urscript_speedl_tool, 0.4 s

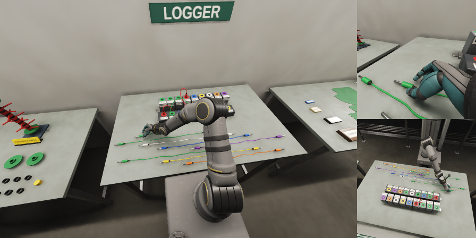R -227 669 431, -66 70 -26, -27 11 96, 14, tips 13 21 104, 13 58 105, 5 37 63. Base. Camera 1545, 0 77 64, 100 0 0

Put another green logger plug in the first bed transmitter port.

speedl(in_tool([-0.015, 0.003, 0.024, 0.00, 0.00, 0.00]), a=5)
rq_move(211)
set_thumb([0.000, 0.000, 0.000])
set_index([0.000, 0.000, 0.000])
set_middle([0.000, 0.000, 0.000])
set_base([0.000, 0.000, 0.000])
